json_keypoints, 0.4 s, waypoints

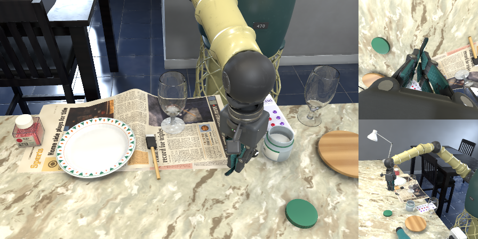R 932 -237 1052, -7 8 -99, -68 -73 -1, 7. Camera 1396 -401 1612, -73 5 -68, 6 100 1
{"arm": {"points": [940.4, -246.5, 1171.6, 940.9, -227.1, 1052.4, 922.5, -246.9, 1052.2]}}

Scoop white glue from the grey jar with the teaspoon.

{"arm": {"points": [869.6, -199.5, 1201.4, 885.4, -207.6, 1082.3, 867.3, -216.2, 1082.1]}}
